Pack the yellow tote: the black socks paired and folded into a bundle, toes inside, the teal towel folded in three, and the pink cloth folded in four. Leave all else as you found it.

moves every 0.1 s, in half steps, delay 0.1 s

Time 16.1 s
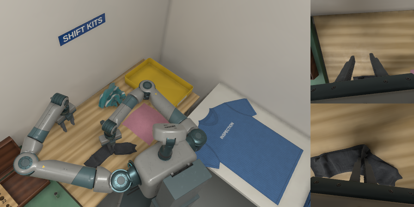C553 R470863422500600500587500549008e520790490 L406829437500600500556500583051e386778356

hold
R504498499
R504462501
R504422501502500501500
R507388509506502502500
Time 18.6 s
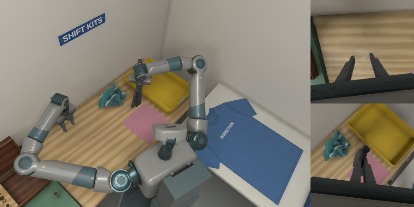C553 R511796508504593537599500488007e591740502 L405829437500600500556500583051e386778356

R576492644503534499500e556510505
R576492644503532499500e542518509
R576494644503532497500
R575492646505532498500
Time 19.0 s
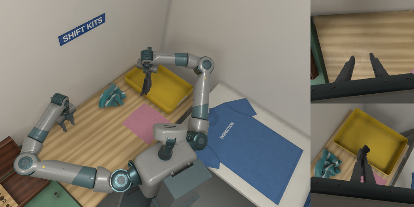C553 R525795534513593536595499469007e601743503 L406829437500600500556500583051e386778356

R576492644507534498500
R574492643507532498500
R574494643508532496500
R571502640508532496500e474520514
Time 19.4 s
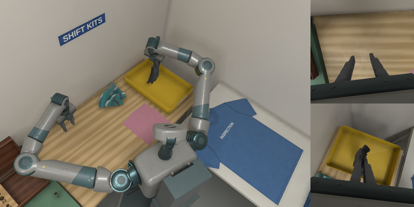C553 R536794557520592534588499453007e603746505 L406829437500600500556500583051e386778356

R566516630508530496500
R551544601507522498500
R533574567507514498500
R512592538
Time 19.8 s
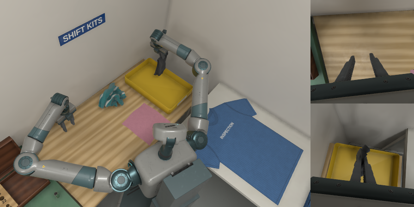C553 R547799579527591533579499439007e599751508 L406829437500600500556500583051e386778356

R496596522
R472586524
R456574535
R441562545501500503500
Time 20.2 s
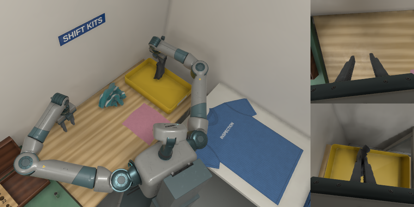C553 R545816584528590534578500437007e598759512 L406829437500600500556500583051e386778356

R438558548502500507500
R441558545502500511500
R447560542503498514500
R449562541503498516500
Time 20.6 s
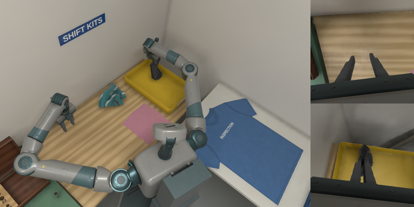C553 R533829594523591534578504437007e583769515 L406829437500600500556500583051e386778356

R452560540503496516500
R467542526
hold
hold
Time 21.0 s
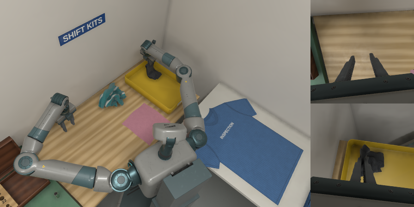C553 R527837599517592535579509439007e578775516 L405829438500600500556500583051e386778356

hold
R503498499
hold
hold
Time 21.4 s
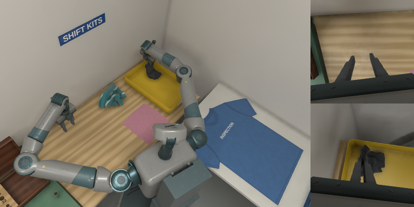C553 R527837599516592536579510439007e578775516 L406829437500600500556500583051e386778356

hold
hold
R501496496
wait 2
R501498496
hold
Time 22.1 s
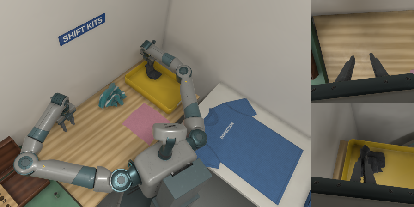C553 R526837599516592536579510439007e578775516 L406829437500600500556500583051e386778356

R503498497
hold
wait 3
R519504483498508512500
R536510470496516522500
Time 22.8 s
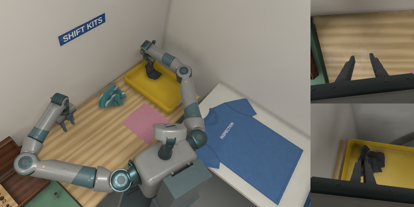C553 R526837599516592536579510439007e578775516 L406829437500600500556500583051e386778356

R552516461494522530500
R551518459493522531500
R548524462494522536500
R543530462493522538500
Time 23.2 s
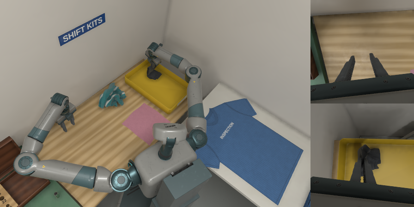C553 R534840593506595532569519431007e596775517 L406829437500600500556500583051e386778356

R540536465492524540500
R534538470493522538500
R530542475494520536500
R525544479494516534500
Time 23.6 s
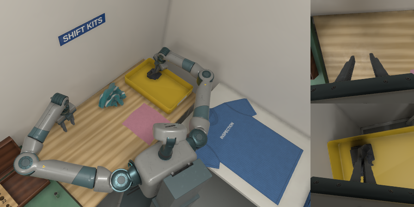C553 R541846588488595529553531421007e616781515 L406829437500600500556500583051e386778356

R519542483494514534500
R515540486496512530500
R510528491497508520500
R505512493499504510500
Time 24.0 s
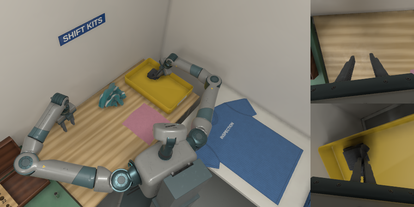C553 R545855585471592527538537416007e630788512 L406829437500600500556500583051e386778356

hold
hold
hold
hold
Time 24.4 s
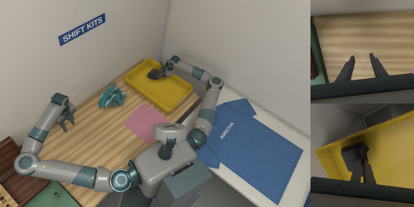C553 R545856584467591527536538415007e633790511 L406829437500600500556500583051e386778356

hold
R501496498500500500508 L503498503
R504496495 L514498531
R509494493500500500515 L527498561
R512494491 L538498584
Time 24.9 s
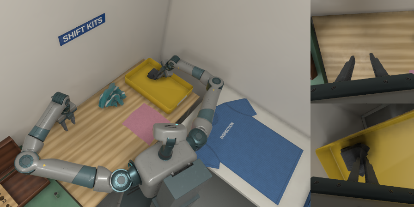C553 R545856584468591527536538415028e633790511 L407829441500600500556500583051e386778358

R514490490 L540498589
R516476485 L539498586
R523460478 L537498581e527488586
R527448473 L535498580e530488583
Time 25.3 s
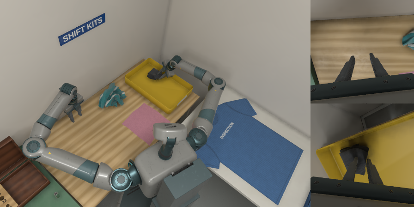C553 R548854582467591527535538415030e636789510 L414829457500600499556500583051e389776374

R525446471498498499500 L536498583504502501500e534488584
R511448468496492492500 L542500596507506505500
R496452464495488485500 L547504611512510508500
R481456459494482481500 L554506623515512512500
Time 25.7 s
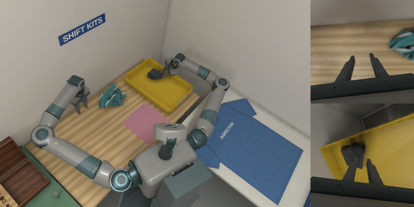C553 R551844576470592524540535416030e639785508 L422829476498600502558499581051e397773394

R473458456491478478500 L555506630518516515500
R470460453490476475500 L558504634519518518500e566498600
R467458454490476475500 L558504634519518518500e573496598
R468460452489476477500 L559504632519518518500e578498596
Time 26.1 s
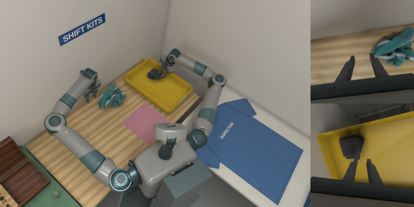C553 R547838570479596517554526420030e633781510 L431830497490599511565498576051e405773408

R467460454488476479500 L557506631519516518500e583504594
R470460453487476478500 L559506632519516519500e589510589
R468460452487474478503 L556506633519516519500e596514588
R466462447488470481500 L556514628517516519500e601522585
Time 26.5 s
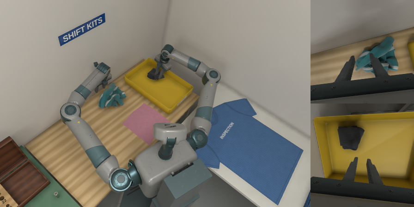C553 R541830561492600506570510429033e619773513 L443832524480595524574498568051e424773429

R460466439489464483509 L550526622515514516500e604528582
R456472427493456489500e454476503 L546546610510510512500
R453478417496448494510e466478500 L537562598
R454482415499446497500e477486500 L531570585505502504500
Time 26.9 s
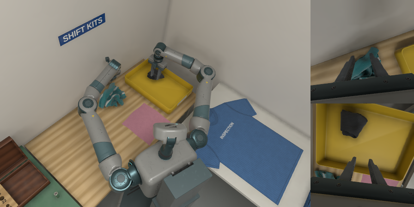C553 R535826551499600501584501446052e612769514 L450838543476592530578500563051e438777439

R454486415498446499500 L527572578
R465490437500460500500 L519554554
R481494464 L510528527
hold
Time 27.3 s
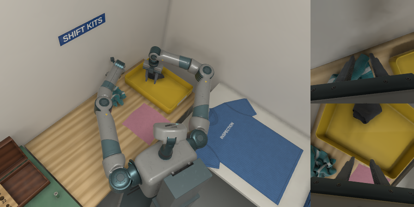C553 R527824538500600501596500474052e609767513 L455850557475592531578500563051e459788450

hold
hold
hold
hold
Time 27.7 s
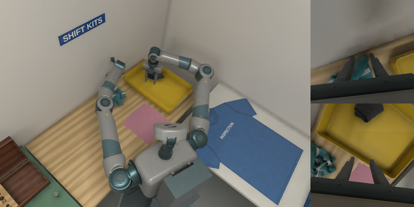C553 R527823537500600500597500474052e608767513 L455850557475591532578500562051e459788450

R499498497
R496498499 L498498493
hold
hold
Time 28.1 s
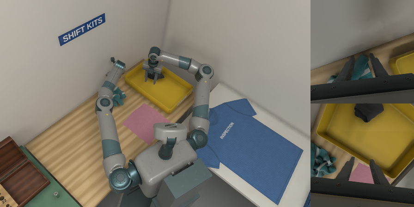C553 R527824537500600500596500474052e608767513 L455850557475591532578500562051e459788450

hold
hold
L498526493499504502500
L499552491499510502500
L499564491
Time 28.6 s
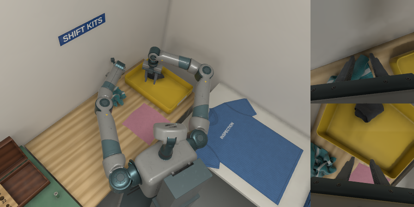C553 R527824537500600500596500474052e608767513 L455852556474591532579501561051e458789450

L498548493500506500500
L502526494500502500500
L502508494500500500490
L501500496500498500490
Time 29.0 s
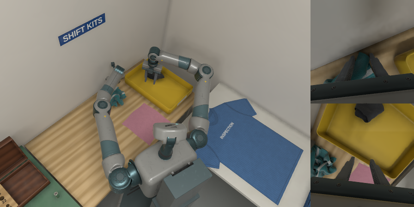C553 R527824537500600500596500474052e608767513 L455861556475591533581501559048e456794450

L499498496501496498490
L499498496501496498490
L499498496501496498490
L499498496501496498490
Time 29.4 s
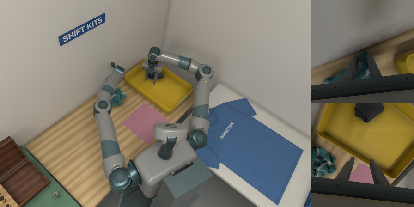C553 R527824537500600500596500474052e608767514 L455861556475591532580500560021e456795450

L501498496503498499490
L499498496503498499490
L499498496502498501491
L499498496500496500495
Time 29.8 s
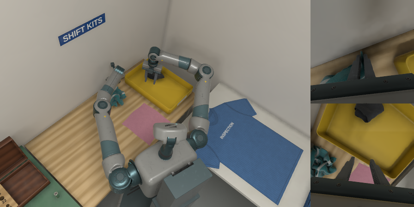C553 R527824537500600500596500474052e608767513 L455861556475591533579499562010e455795449

L499498496501496498495
hold
hold
hold
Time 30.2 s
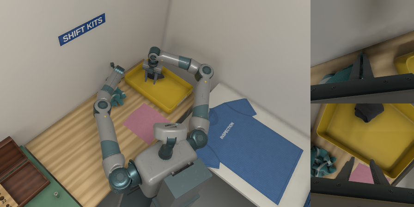C553 R527824537500600500596500474052e608767514 L455861556475591532578499563006e456795450

L501498496500500500490
L501480492500500500508
L504450484
L503420474e478450490
R499496496 L502404465498500499500e476438485
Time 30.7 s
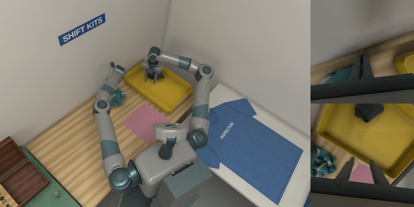C553 R527824538500600500596500474052e608767514 L455858555475591532578499563006e454793449

L497398454494500498500
L488396445491500495500
L483392434490500492500
R497498497 L477392428488500492500
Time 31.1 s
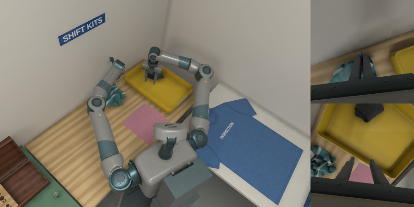C553 R527823537500600500596500474052e608767513 L455841548476592530578499563006e448781445

R491500497500498500500 L475392423487500493500e465436466
R481504493500494500500 L470396419486500493500
R469510493500492500500 L463402414487498495500
R452514491500488500500 L456410410487498495500
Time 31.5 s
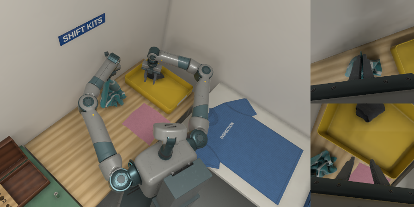C553 R525824537500600500597500475052e607767514 L451821535480595524578500563006e439769438

R438518490500484500500 L448418407488498498500
R426522488500482500500 L443424403490500499500e448456443
R422524487502480501500 L440428402490500499500
R420526486502480501500 L440428400490500499500
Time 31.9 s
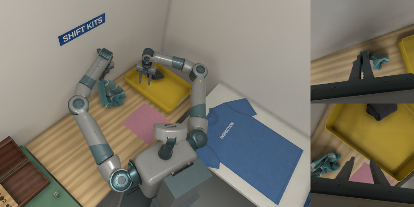C553 R515827536500600499599500484052e598768515 L442806519482597518577503563007e429761428

R416526485502480501500e417510500 L445436399
R413526482502480501500 L448450396492498497500
R411522476504480501500 L455476395496500494500e439476416
R413516471508480503500 L465506396500500489500e431490409
